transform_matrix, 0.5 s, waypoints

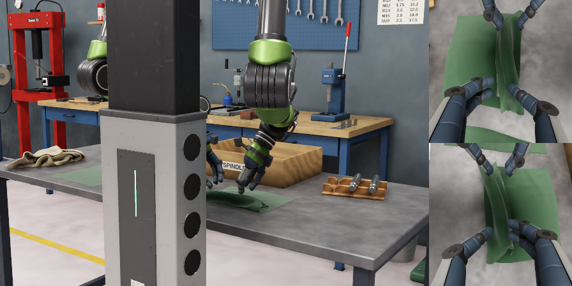R 220 -49 63, 15 42 -89, 99 0 17, 23, tips 0 -20 146, 12 19 147, -12 19 146. L 228 77 59, 16 -43 -89, -98 0 -18, 23, tips 0 20 146, 12 -19 147, -12 -20 147. Base. Camera -1058 -889 458, 79 59 -17, 60 -80 0
right matrix: -0.073 0.986 0.153 0.220 0.907 0.002 0.421 -0.049 0.415 0.169 -0.894 0.063; gripper: 0.023; thumb: 0.000 -0.020 0.146; index: 0.012 0.019 0.147; middle: -0.012 0.019 0.146
left matrix: -0.078 -0.984 0.160 0.228 -0.904 0.003 -0.427 0.077 0.420 -0.178 -0.890 0.059; gripper: 0.023; thumb: 0.000 0.020 0.146; index: 0.012 -0.019 0.147; middle: -0.012 -0.020 0.147
base: 0.000 0.000 0.000

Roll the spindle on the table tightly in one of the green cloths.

right matrix: -0.076 0.984 0.158 0.240 0.905 0.001 0.426 -0.046 0.419 0.175 -0.891 0.054; gripper: 0.022; thumb: 0.000 -0.021 0.146; index: 0.012 0.020 0.147
left matrix: -0.076 -0.985 0.156 0.233 -0.907 0.004 -0.421 0.076 0.414 -0.173 -0.894 0.047; gripper: 0.022; middle: -0.012 -0.019 0.147
